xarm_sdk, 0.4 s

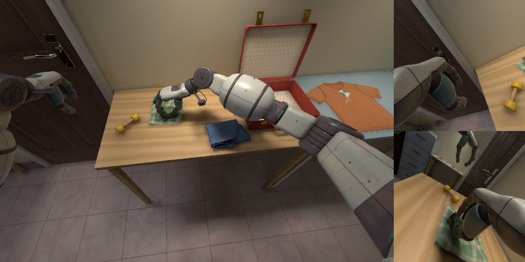R 743 79 38, 4 30 -95, 16 94 31, 32, tips 22 31 153, 30 83 154, 6 84 154. L 686 405 185, 20 4 -98, -96 -18 -21, 41, tips 22 -27 153, 29 -88 155, 6 -88 155. Base. Head -6 54. Camera 210 -8 599, 59 -6 -81, -10 -99 0
right.set_servo_cartesian([742.6, 79.5, 37.6, 162.1, -0.4, 170.7])
right.set_gripper_position(231)
right.move_thumb(21.6, 31.0, 153.0)
right.move_index(29.6, 83.2, 154.4)
right.move_middle(5.8, 84.2, 154.3)
left.set_servo_cartesian([685.6, 404.6, 184.7, -168.2, 0.1, -79.5])
left.set_gripper_position(290)
left.move_thumb(21.6, -27.2, 153.4)
left.move_index(29.5, -88.3, 154.9)
left.move_middle(5.6, -88.1, 155.0)
base.move(0.0, 0.0, 0.0)
head.move(-6.0, 54.0)

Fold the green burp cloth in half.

right.set_servo_cartesian([742.7, 82.3, 36.2, 162.1, -0.4, 170.7])
right.set_gripper_position(142)
right.move_thumb(21.6, 36.2, 153.0)
right.move_index(29.6, 75.4, 154.7)
right.move_middle(5.8, 76.5, 154.3)
left.set_servo_cartesian([685.4, 404.5, 184.5, -168.2, 0.1, -79.5])
left.set_gripper_position(293)
left.move_thumb(21.6, -27.3, 153.4)
left.move_index(29.8, -88.8, 154.7)
left.move_middle(5.5, -88.2, 154.9)
base.move(0.0, 0.1, 0.0)
